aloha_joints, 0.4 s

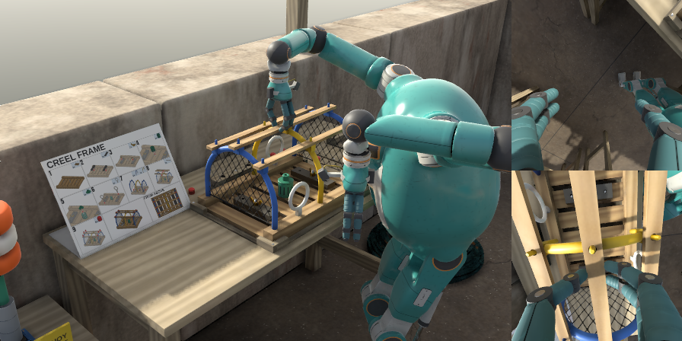R joints 108 63 -75 107 111 -93 -63, 416 -143 281, -2 2 -100, -67 75 3, 23, tips 0 -21 145, 12 18 146, -12 20 146. L joints 85 122 -65 130 -66 88 -69, 269 414 265, 0 1 -100, -16 -99 -1, 110, tips 0 65 145, 12 -63 146, -12 -63 147. Torso joints 477. Base. Camera 491 1551 955, 0 -90 -44, -100 0 0
[1.485, 2.131, -1.137, 2.273, -1.150, 1.536, -1.204, 0.88, 0.000, 0.065, 0.145, 0.012, -0.063, 0.146, -0.012, -0.063, 0.147, 1.892, 1.100, -1.308, 1.868, 1.938, -1.615, -1.108, 0.18, 0.000, -0.021, 0.145, 0.012, 0.018, 0.146, -0.012, 0.020, 0.146, 0.477, 0.000, 0.000, 0.000]

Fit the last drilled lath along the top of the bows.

[1.486, 2.133, -1.136, 2.274, -1.149, 1.536, -1.204, 0.87, 0.000, 0.065, 0.146, 0.012, -0.063, 0.146, -0.012, -0.063, 0.146, 1.934, 1.106, -1.318, 1.849, 1.971, -1.632, -1.121, 0.32, 0.000, -0.029, 0.145, 0.012, 0.028, 0.146, -0.012, 0.029, 0.146, 0.476, 0.000, 0.000, 0.000]
